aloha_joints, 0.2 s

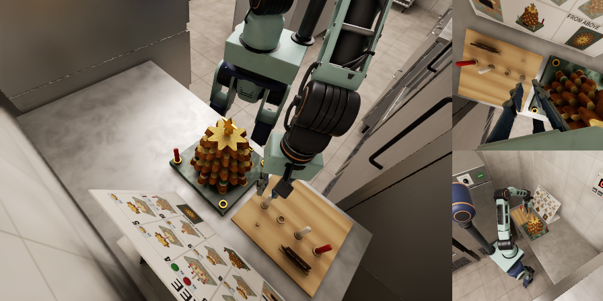R joints -43 41 -27 94 23 50 -8, 520 212 128, 1 0 -100, 26 -97 0, 26. Torso joints 432. Base. Camera 781 153 608, -55 -14 -82, -40 91 11
[-0.749, 0.722, -0.476, 1.639, 0.401, 0.873, -0.148, 0.19, 0.432, 0.000, 0.000, 0.000]

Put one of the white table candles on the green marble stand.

[-0.766, 0.735, -0.467, 1.636, 0.410, 0.864, -0.122, 0.19, 0.432, 0.000, 0.000, 0.000]
